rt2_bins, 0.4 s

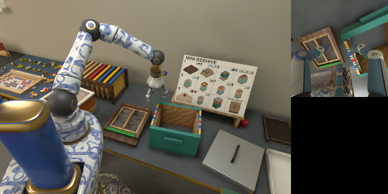R 320 -389 224, 5 1 -100, -94 -34 -5, 64, tips 0 -40 147, 35 20 147, -34 20 147. Base. Camera -516 -320 884, 78 -2 -62, -2 -100 0

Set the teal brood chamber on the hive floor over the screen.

0 123 75 131 127 133 71 139 128 128 128 128 128 128 128 128 128 128 128 128
